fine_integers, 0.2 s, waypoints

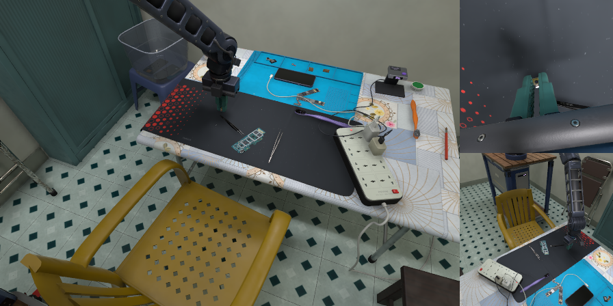R 1020 -192 15, 0 0 -100, 0 -100 0, 8. Camera 344 -498 666, 59 24 -77, 37 -93 -1
102014,-19182,1501,-31391,31,-1,846

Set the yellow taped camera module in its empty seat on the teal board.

101267,-20013,3001,-31406,14,83,24
